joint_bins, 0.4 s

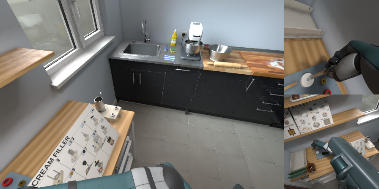R joints -73 54 57 32 0, 266 726 200, 0 0 -100, 29 96 0, 1, tips 15 39 124, 21 56 126, 4 53 125. Torso joints 706. Base. Head -36 42. Camera 8 125 805, 61 -44 -67, -58 -81 0

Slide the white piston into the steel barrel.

133 73 181 129 128 0 129 129 127 128 127 127 128 127 127 128 128 128 128 128 128
